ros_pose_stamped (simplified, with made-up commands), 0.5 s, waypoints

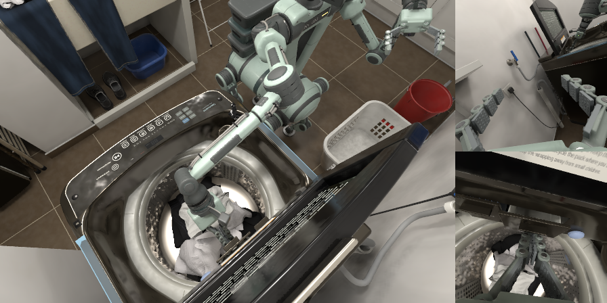R 511 -751 876, 66 0 -75, 0 -100 0, 0. L 459 27 1065, 56 -83 -7, -81 -52 -28, 116. Camera 540 -789 1632, -30 26 -92, 64 77 1
right_pose: {position: {x: 0.5112, y: -0.7511, z: 0.8757}, orientation: {x: 0.935, y: 0.001, z: 0.354, w: 0.000}}
right_gripper: {position: 0.0000}
left_pose: {position: {x: 0.4595, y: 0.0268, z: 1.0652}, orientation: {x: 0.590, y: -0.433, z: 0.641, w: 0.231}}
left_gripper: {position: 0.1160}

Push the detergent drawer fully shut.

right_pose: {position: {x: 0.5365, y: -0.7511, z: 0.8753}, orientation: {x: 0.934, y: 0.000, z: 0.357, w: 0.001}}
right_gripper: {position: 0.0005}
left_pose: {position: {x: 0.4595, y: 0.0267, z: 1.0652}, orientation: {x: 0.589, y: -0.433, z: 0.641, w: 0.231}}
